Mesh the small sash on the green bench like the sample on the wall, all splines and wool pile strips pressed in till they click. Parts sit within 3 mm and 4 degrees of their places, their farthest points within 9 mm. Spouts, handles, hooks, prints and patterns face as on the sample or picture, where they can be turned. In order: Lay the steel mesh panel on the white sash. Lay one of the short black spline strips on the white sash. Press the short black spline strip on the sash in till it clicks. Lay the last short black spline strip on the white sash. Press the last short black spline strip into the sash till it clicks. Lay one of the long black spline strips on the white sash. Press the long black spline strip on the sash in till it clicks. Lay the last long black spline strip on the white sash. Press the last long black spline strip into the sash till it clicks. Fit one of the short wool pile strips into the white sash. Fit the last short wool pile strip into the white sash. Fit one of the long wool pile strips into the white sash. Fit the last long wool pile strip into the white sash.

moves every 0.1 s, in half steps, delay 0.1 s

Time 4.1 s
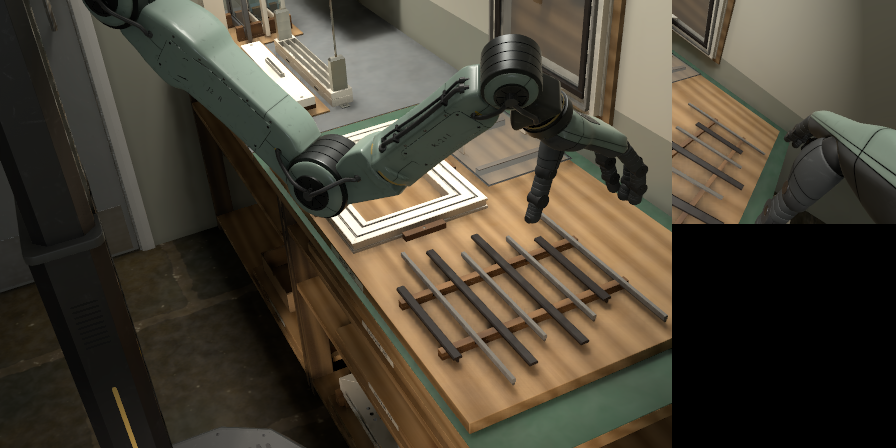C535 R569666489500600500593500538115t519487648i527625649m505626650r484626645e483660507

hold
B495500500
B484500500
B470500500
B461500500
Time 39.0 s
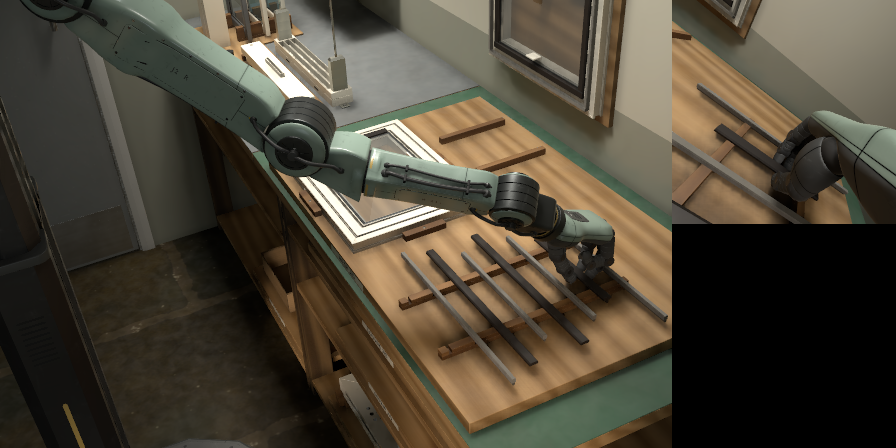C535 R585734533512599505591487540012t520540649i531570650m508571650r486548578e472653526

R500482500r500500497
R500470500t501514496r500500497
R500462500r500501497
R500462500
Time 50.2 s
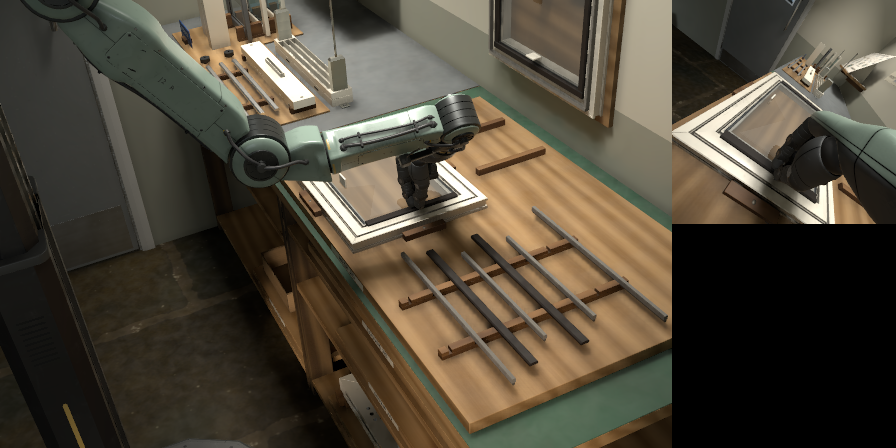C535 R519728591500600501460499591000t519549649i530560650m508561649r487549573e452670549

Rr500500503
hold
R503532497r500500502
Rt500503499i501501500
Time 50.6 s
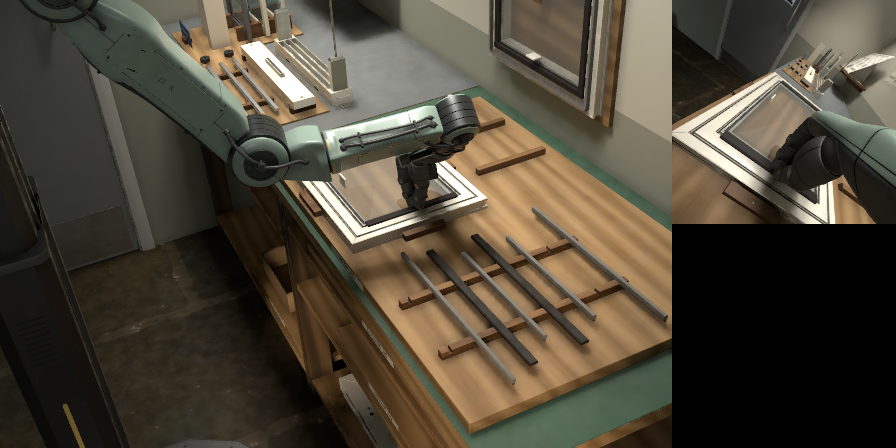C535 R519728591500600501460499591000t519549649i530560649m508561649r486549575e453670549

Rr500499501
hold
Rt500504499
Rr500500499
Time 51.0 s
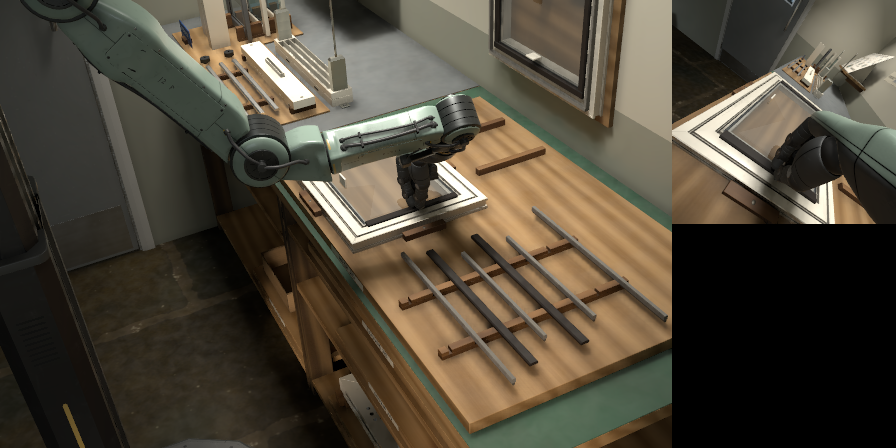C535 R519728591500600502460498591000t519549649i531560649m508561649r487549576e453670549

hold
Rr500501499
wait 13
Rt500503499
hold
hold
hold
hold
Rt500504499
hold
hold
hold
Rt500503499
hold
hold
hold
Rt500504499i500500501
hold
Rt500503499
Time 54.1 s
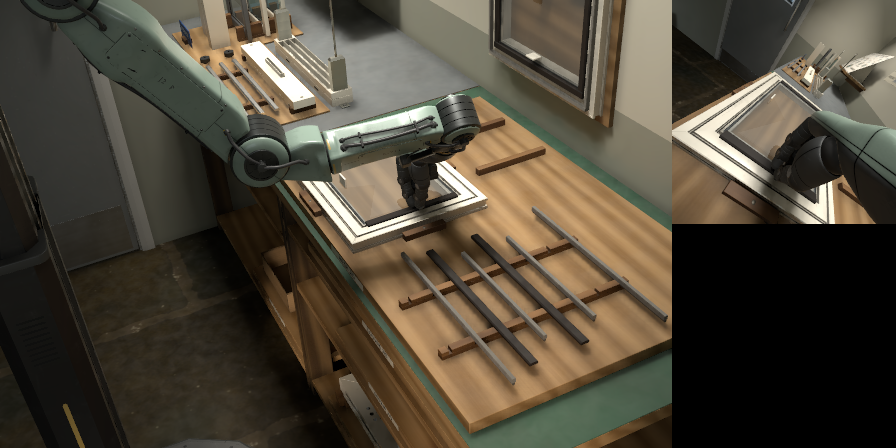C535 R519728591500600502460498591000t519549649i531560649m508561649r486549575e453670549

Rt500503499i500501500
Ri500502500r500499501
Rr500499502
Rt500504499i500501500
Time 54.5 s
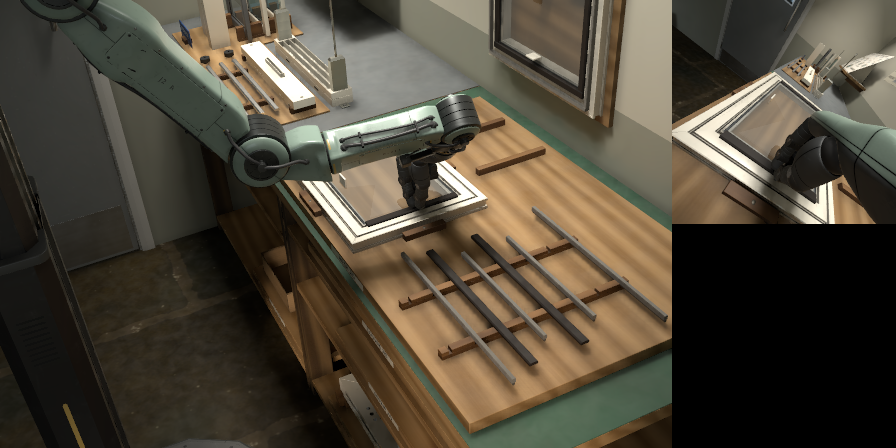C535 R519728591500600502460498591000t519549649i531560649m508561649r487549575e453670549

Rr500501500
R501524496r500501499
R501514496
R501504496r500500499
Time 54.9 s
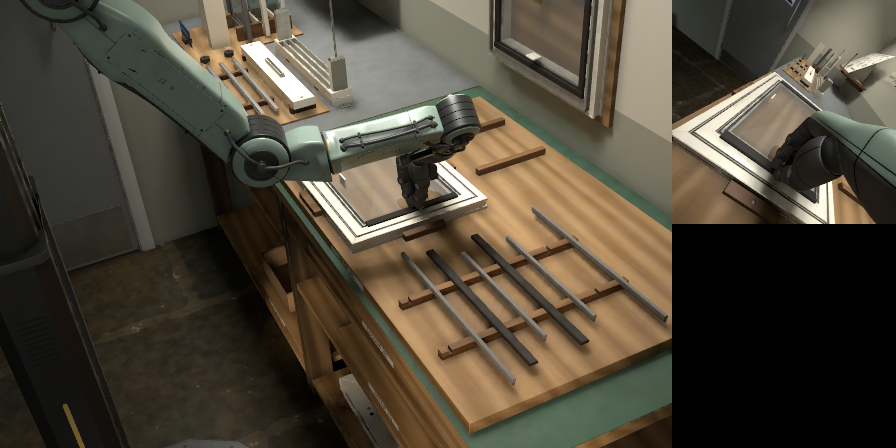C535 R519728591500600501460499591000t519549649i531561649m508561649r486549576e453670549

R501494498
R502480494504502501500t500501499i500501500m500501500
R503466490509504505500t500493500i500507501m500508500r500499502
R507468473511514505500t500486500i501514501m500514500r500499504
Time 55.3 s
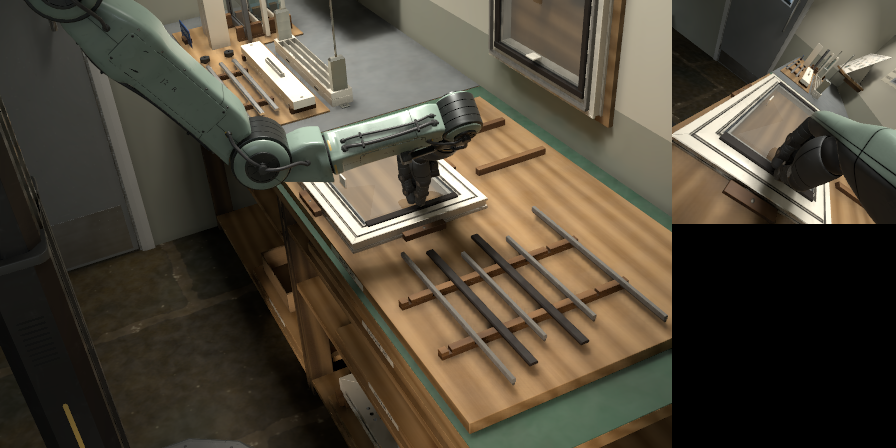C535 R519725590499600503461497592000t519550648i531563650m508563650r487549575e452671548

R513478454510528503500t500486500i500514500m500514500r500499504
R516490442506534502500
R517496438504536501500
R516500440502538499500
